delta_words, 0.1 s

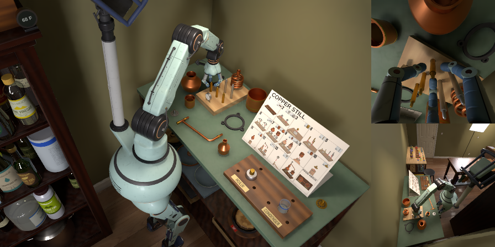R 147 1200 1351, 0 100 0, 82 0 57, 33, tips 0 -24 146, 22 13 146, -21 12 146. Base. Camera 2157, 0 75 66, 100 0 0

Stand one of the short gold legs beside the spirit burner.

R down 8 near 1 tipaway 0 close 7t500504500i497498500m504498500 B500500500
